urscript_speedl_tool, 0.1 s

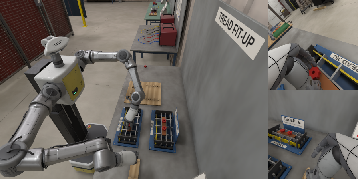R -42 806 366, 3 87 50, 100 0 -6, 21, tips 14 25 134, 17 77 136, 7 47 80, -11 43 71. L -62 900 630, 0 100 1, 48 -1 88, 37, tips 14 -24 134, 26 -77 136, 7 -78 136, -11 -45 68. Base. Camera 959, -2 66 75, 100 3 0

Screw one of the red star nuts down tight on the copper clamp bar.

speedl(in_tool([-0.003, -0.002, -0.001, 0.00, 0.00, 0.00]), a=5) # right
rq_move(202) # right
set_thumb([0.000, 0.000, 0.000]) # right
set_index([0.000, 0.000, 0.000]) # right
set_middle([0.000, 0.000, 0.000]) # right
set_ring([0.000, 0.000, 0.000]) # right
speedl(in_tool([-0.001, -0.003, -0.005, -0.07, -0.03, -1.98]), a=5) # left
rq_move(164) # left
set_thumb([0.000, 0.000, 0.000]) # left
set_index([0.000, 0.000, 0.000]) # left
set_middle([0.000, 0.000, 0.000]) # left
set_ring([0.000, 0.000, 0.000]) # left
set_base([0.000, 0.000, 0.00])
